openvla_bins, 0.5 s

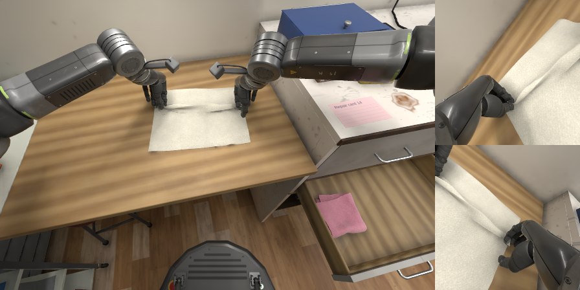R 75 -114 588, 2 68 73, -13 -72 68, 34, tips 15 22 124, 21 71 125, 4 72 125, -13 72 122, -28 74 109. L -180 -133 608, -2 69 73, -10 72 -69, 0, tips 15 -40 125, 22 -51 126, 4 -46 125, -13 -47 122, -28 -49 110. Base. Head 0 48. Camera 1259, 0 -55 -84

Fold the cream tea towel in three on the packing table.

128 128 128 128 128 128 91 128 128 128 128 129 129 128 127 129 128 128 128 128 128 128 128 130 131 128 128 128 0 128 128 128 128 128 128 128 128 128 128 128 128 128 128 128 128 128 128 128 128
